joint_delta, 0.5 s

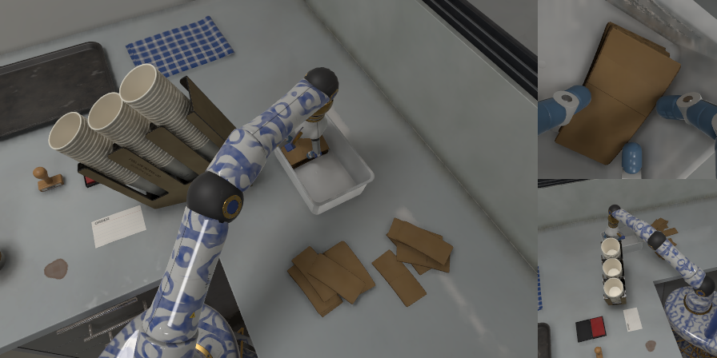R joints -2 52 -29 48 33 80 -68, 690 -69 51, 13 14 -98, 67 72 19, 56, tips 0 -42 147, 26 20 145, -27 20 145. Torso joints 461. Base. Camera 114 -208 831, 48 20 -86, 35 -94 -3

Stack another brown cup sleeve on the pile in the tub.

R497502501509500488498485t500507499i501497500m499497500 B500500500
